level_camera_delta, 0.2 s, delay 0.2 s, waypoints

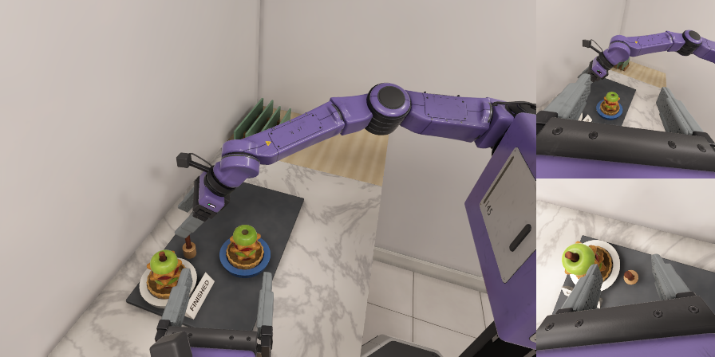R -166 566 526, -62 78 -8, -13 0 99, 70. L -36 377 239, 7 7 100, 100 -6 -6, 94. Camera 709, 3 64 77, 100 -5 0

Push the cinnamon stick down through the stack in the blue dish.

R499515500500500500468 L500500500
